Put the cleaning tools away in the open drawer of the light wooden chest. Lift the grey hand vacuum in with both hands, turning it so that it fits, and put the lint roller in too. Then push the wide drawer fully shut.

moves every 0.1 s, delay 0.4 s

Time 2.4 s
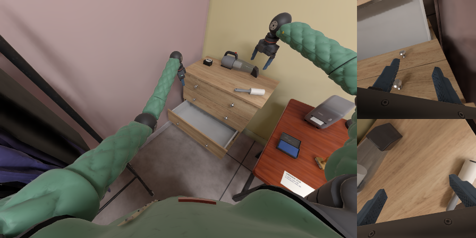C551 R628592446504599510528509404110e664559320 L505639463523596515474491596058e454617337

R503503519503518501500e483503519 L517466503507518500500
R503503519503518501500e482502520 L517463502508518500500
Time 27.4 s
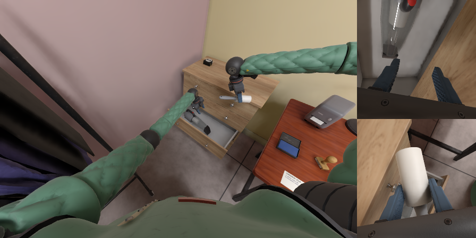C551 R589622389542590488489492401042e660528324 L548692433545589502558469575058e457635324

R493555507501499500500e477527524
R495556507e478530522
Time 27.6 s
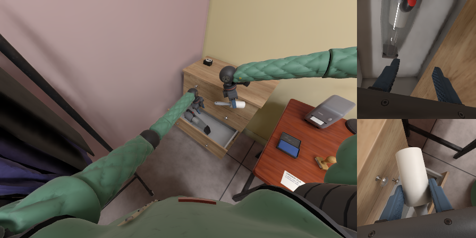C551 R584634387543590487491491401042e656532329 L548692433545589502558469575058e457635324

R496554506501499500500e479529519
R498555503e478533518
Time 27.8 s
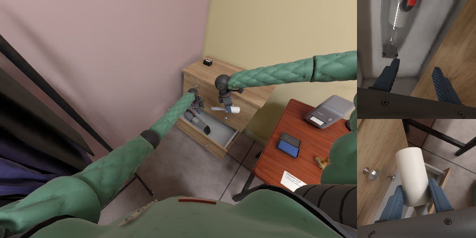C551 R582646388542590488491491401042e652537334 L548693433545589502558469575058e457635324

R500554503e480532515
R502555502
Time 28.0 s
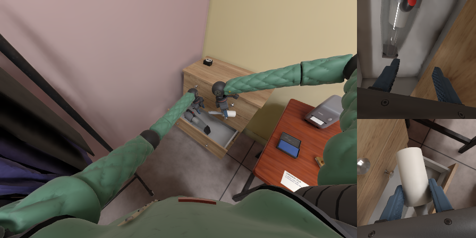C551 R580658390542590488491491401042e648542338 L548692433545589502558469576058e457635324

R503555501500499500500
R504554500e487547503
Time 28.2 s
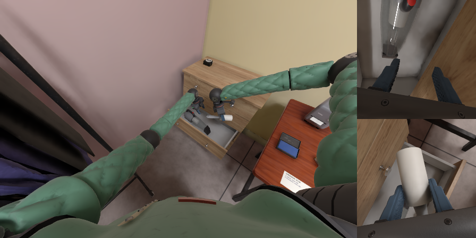C551 R579670391543590488492491401042e644548342 L548693433545589502558469575058e457635324

R505552499e490548499
R507550497e488541500
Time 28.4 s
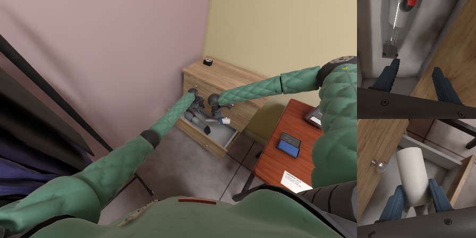C551 R579682392543590489492491401042e640553345 L548692433545589502558469575058e457635324

R506544498e485531503
R506539497
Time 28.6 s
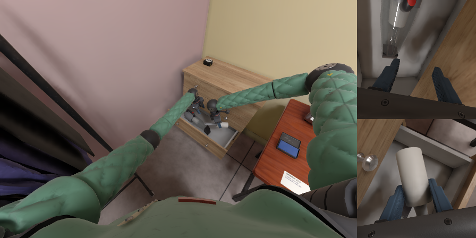C551 R580694392543590489493491401042e636560347 L548693433545589502558469575058e457635324

R506536497
R506530497
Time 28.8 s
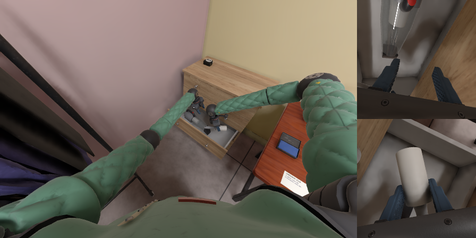C551 R581706392543590488493490401042e635570346 L548692433545589502558469575058e457635324

R506526497
R505521497
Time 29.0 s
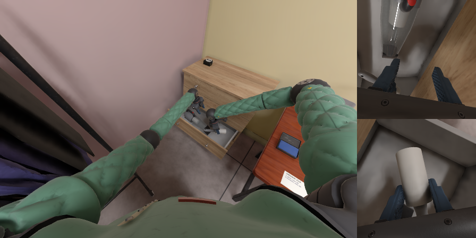C551 R582716392543590489493491401042e632576347 L548692433545589502558469575058e457635324

R504517497
R503512499
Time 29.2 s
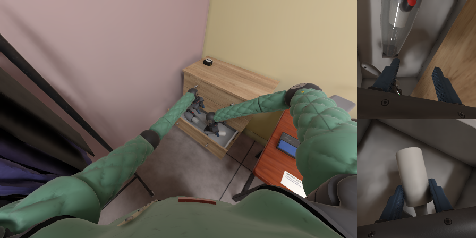C551 R584724391543590489493491401042e630581347 L548692433545589502558469575058e457635324

R502508499
R501503499
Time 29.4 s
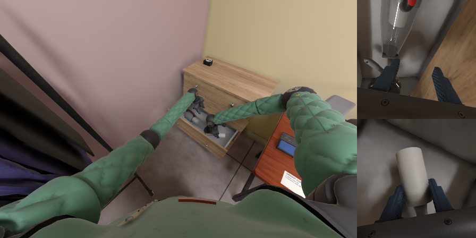C551 R585730391543590489493491401042e629585347 L548692433545589502558469575058e457635324

hold
R499498499
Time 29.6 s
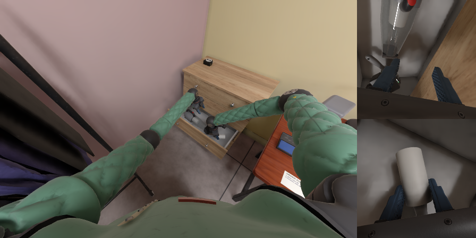C551 R586734390543590489493491401042e628587346 L548692433545589502558469575058e457635324

hold
R499498500500500500531
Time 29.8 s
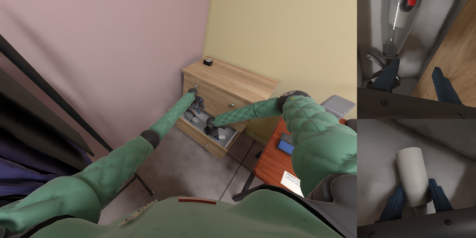C551 R587737390543590489493491401042e627589346 L548692433545589502558469575058e457635324

R500498500
hold
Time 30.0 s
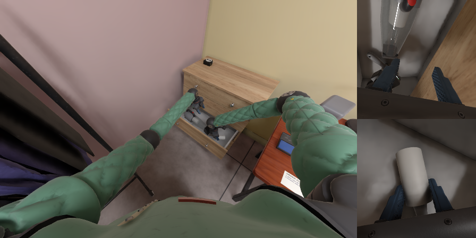C551 R587737390543590489493491401042e627589346 L548692433545589502558469575058e457635324

hold
hold
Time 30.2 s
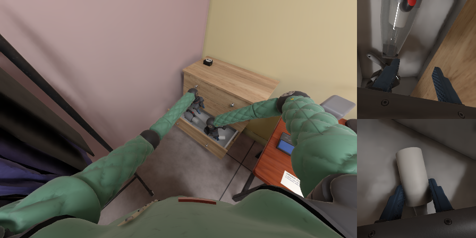C551 R587737390543590489493491401042e627589346 L548692433545589502558469575058e457635324

hold
R499496500
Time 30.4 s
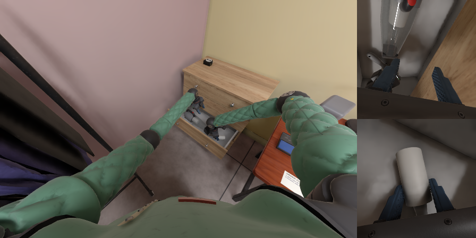C551 R587737390543590489493491401055e627589346 L548692433545589502558469575058e457635324

R495487501
R490475502501499500500
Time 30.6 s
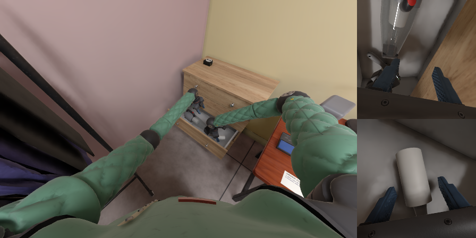C551 R587737390543590489493491401073e627589346 L548692433545589502558469575058e457635324

R485463503501498500500e500483506
R483455503501496500500e502477506
R484448504502493499500e509480500
